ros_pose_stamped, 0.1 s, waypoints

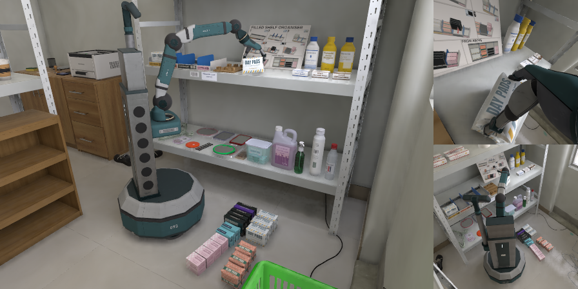R 626 -89 1017, 17 26 -95, 82 -57 0, 96, tips 15 -18 120, 21 100 125, 4 99 125. Base. Camera -311 -1660 1253, 36 84 -40, 92 -40 -1
pose: {position: {x: 0.6255, y: -0.0888, z: 1.0170}, orientation: {x: -0.874, y: -0.458, z: -0.140, w: 0.076}}
gripper: {position: 0.0960}
thumb: {thumb_x: 0.0153, thumb_y: -0.0183, thumb_z: 0.1204}
index: {index_x: 0.0206, index_y: 0.0999, index_z: 0.1250}
middle: {middle_x: 0.0041, middle_y: 0.0989, middle_z: 0.1251}
base: {forward: 0.0000, left: 0.0000, turn_left: 0.000}

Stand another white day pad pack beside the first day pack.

pose: {position: {x: 0.6260, y: -0.0878, z: 1.0120}, orientation: {x: -0.875, y: -0.457, z: -0.141, w: 0.074}}
gripper: {position: 0.0878}
thumb: {thumb_x: 0.0150, thumb_y: -0.0154, thumb_z: 0.1213}
index: {index_x: 0.0206, index_y: 0.0955, index_z: 0.1256}
middle: {middle_x: 0.0046, middle_y: 0.0954, middle_z: 0.1255}
base: {forward: 0.0001, left: 0.0000, turn_left: 0.000}
